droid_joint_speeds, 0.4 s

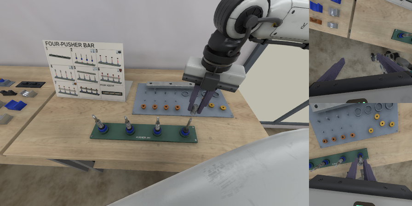R joints 114 64 -95 133 -71 95 -69, 314 -240 174, 0 0 -100, -67 -74 0, 21. L joints -12 118 22 97 118 -94 17, 392 443 257, 0 0 -100, 0 -100 0, 128. Torso joints 382. Base. Head -20 50. Camera 142 -26 479, 60 -22 -77, -34 -94 0

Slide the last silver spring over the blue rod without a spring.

[0.00, -0.04, 0.02, 0.08, 0.03, -0.03, 0.12, 1.00, 0.00, 0.00, 0.00, 0.00, 0.00, 0.00, 0.00, 0.00, 0.000, 0.000, 0.000, 0.000, 0.00, 0.00]
